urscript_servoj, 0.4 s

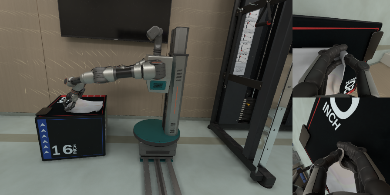R joints 72 23 -91 32 -65 48 -68, 810 -208 447, 38 40 -83, -34 -78 -53, 0, tips 0 -6 145, 23 -1 144, 0 12 149, -23 -1 144. L joints 83 2 -108 39 -100 54 53, 775 44 445, 44 3 -90, 89 12 44, 0, tips 0 8 145, 23 6 144, 0 -10 148, -23 -1 144. Torso joints 307. Base. Camera 203 1261 944, -7 -95 -29, -100 5 6
servoj([1.2622, 0.4098, -1.5862, 0.5647, -1.1323, 0.8317, -1.1887]) # right
rq_move(255) # right
set_thumb([0.000, -0.006, 0.145]) # right
set_index([0.023, -0.001, 0.144]) # right
set_middle([0.000, 0.012, 0.149]) # right
set_ring([-0.023, -0.001, 0.144]) # right
servoj([1.4455, 0.0346, -1.8883, 0.6722, -1.7520, 0.9469, 0.9242]) # left
rq_move(255) # left
set_thumb([0.000, 0.008, 0.145]) # left
set_index([0.023, 0.006, 0.144]) # left
set_middle([0.000, -0.010, 0.148]) # left
set_ring([-0.023, -0.001, 0.144]) # left
set_torso([0.307])
set_base([0.000, 0.000, 0.0000])

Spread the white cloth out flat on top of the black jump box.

servoj([1.2315, 0.3280, -1.5563, 0.4051, -1.0914, 0.8291, -1.2961]) # right
set_thumb([0.000, 0.005, 0.139]) # right
set_index([0.023, -0.002, 0.144]) # right
set_middle([0.000, -0.001, 0.144]) # right
set_ring([-0.023, -0.001, 0.145]) # right
servoj([1.4067, -0.0231, -1.8935, 0.5448, -1.7678, 0.9211, 0.8864]) # left
set_thumb([0.000, -0.004, 0.140]) # left
set_index([0.023, 0.005, 0.144]) # left
set_middle([0.000, 0.000, 0.144]) # left
set_ring([-0.023, 0.000, 0.144]) # left
